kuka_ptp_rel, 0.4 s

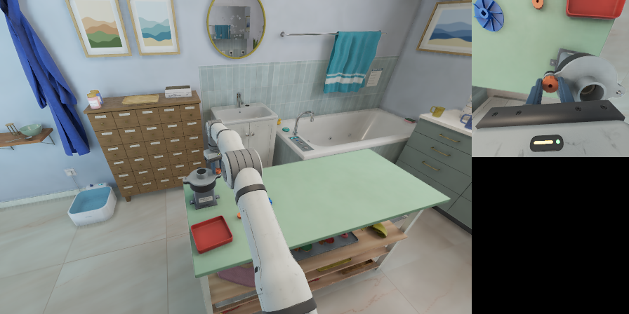R joints -4 61 43 0 76 164, 795 53 999, -1 0 -100, -35 94 0, 29. Torso joints 547. Camera 11 131 1598, 81 -17 -55, -21 -98 0

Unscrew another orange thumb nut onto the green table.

PTP_REL {A1 0.11, A2 -0.18, A3 0.33, A4 0.26, A5 -0.32, A6 -46.48}
GRIP(0.0)
